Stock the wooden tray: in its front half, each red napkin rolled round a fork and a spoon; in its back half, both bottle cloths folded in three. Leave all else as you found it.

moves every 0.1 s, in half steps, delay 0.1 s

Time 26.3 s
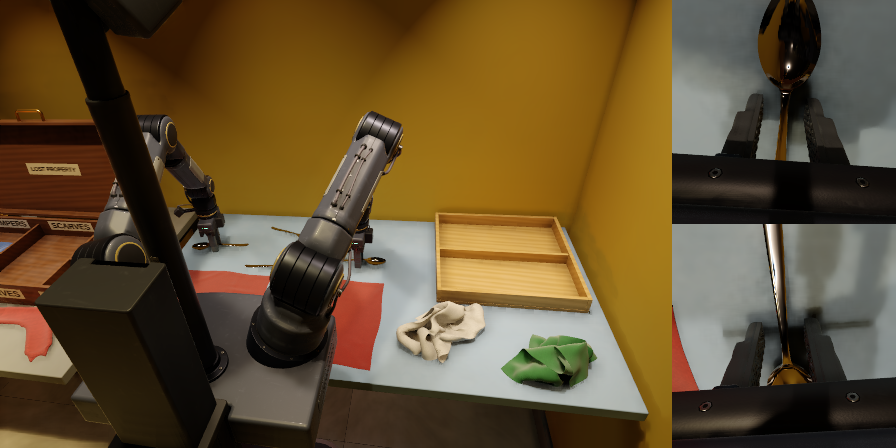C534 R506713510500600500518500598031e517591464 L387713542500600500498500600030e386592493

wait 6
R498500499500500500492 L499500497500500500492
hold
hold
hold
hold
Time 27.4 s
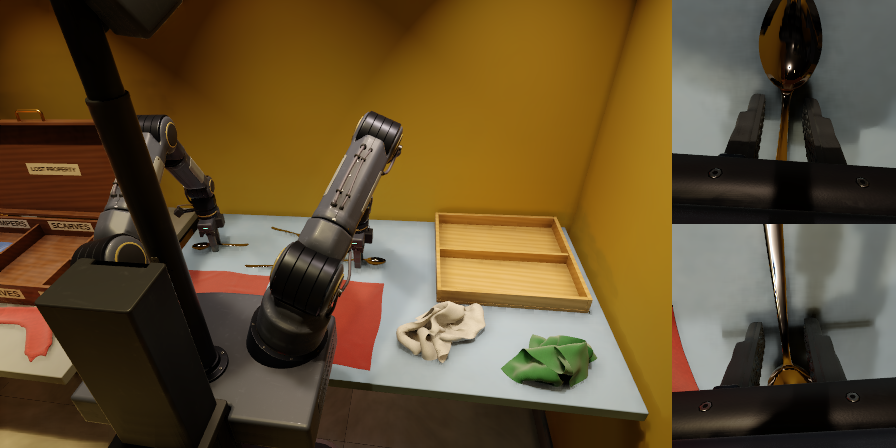C534 R506713510500600500518500598031e517591465 L387713541500600500498500600023e386592493

L500500500500500500492
hold
R499498497500500500492 L499500497500500500495
hold
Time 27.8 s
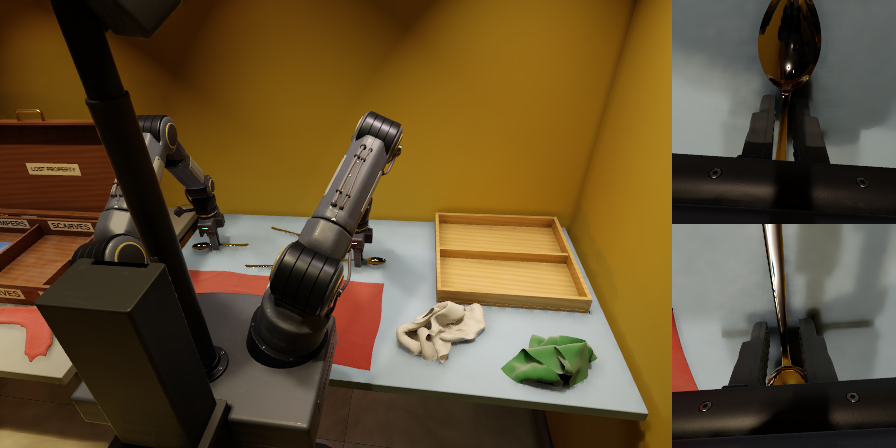C534 R505713510500600500518500598016e517591465 L387713542500600500498500600007e386592493

R499498497500500500494 L499500497500500500497
hold
R499500497500500500497
hold
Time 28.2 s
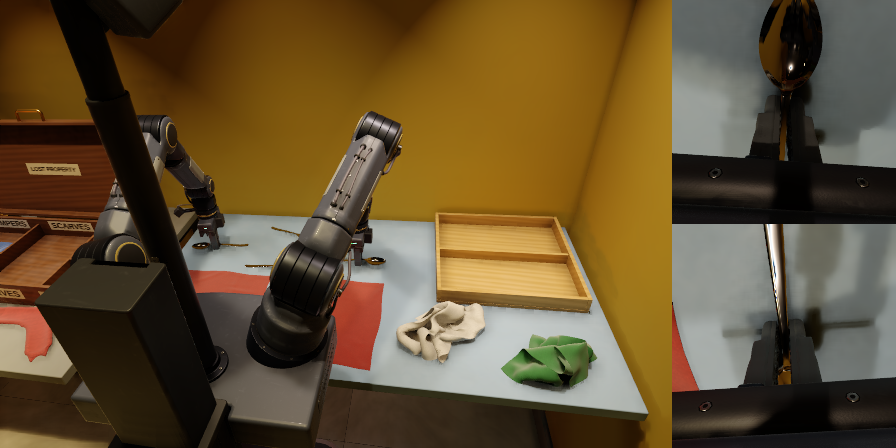C534 R505713510500600500518500598006e517591465 L387713542500600500498500600006e386592493

hold
hold
R501500498500500500497
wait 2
R499490497 L500490496
R498480495 L500480494
R496468494 L502466494
R496458492 L500458494
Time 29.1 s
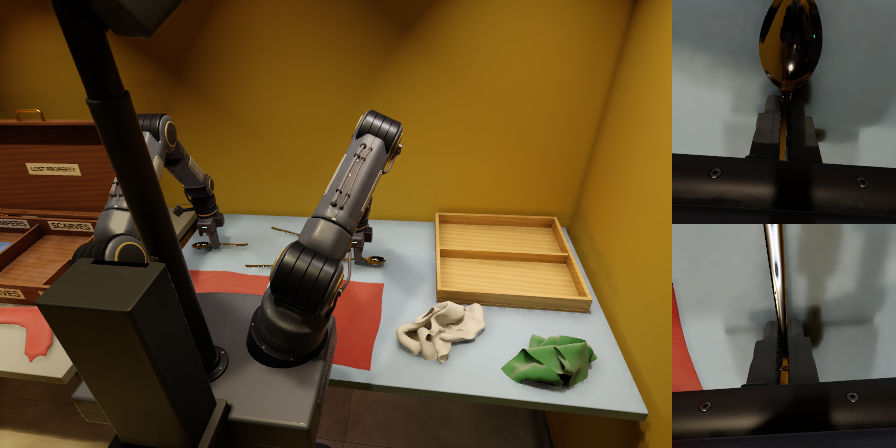C534 R505711510500600500518500598005e517590464 L387711541500600500498500600006e386590493

R496456492 L501456492
R496456492 L501456492
R496466492 L500464494
R498476495 L500476496
